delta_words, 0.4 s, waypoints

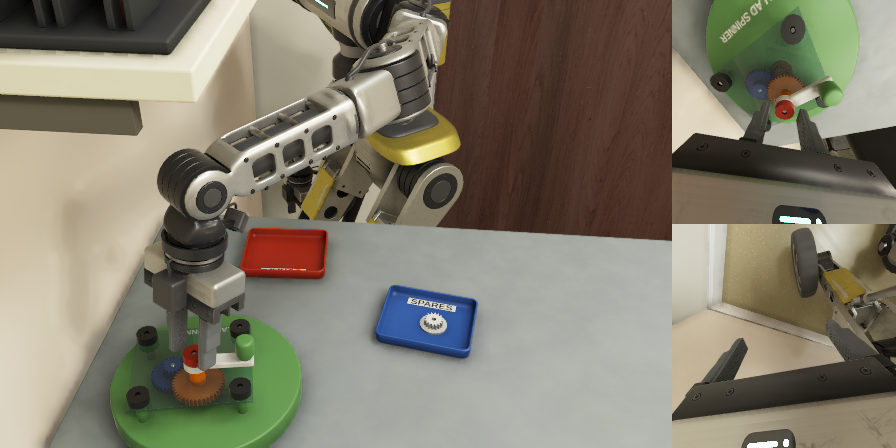R -88 1073 1535, 0 100 0, 45 0 -89, 110. L -163 586 579, -11 99 -13, 79 0 -61, 38. Base. Camera 1532, 0 58 82, 100 0 0

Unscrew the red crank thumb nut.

R left 1 tipaway 0 L right 0 close 38 B500500500
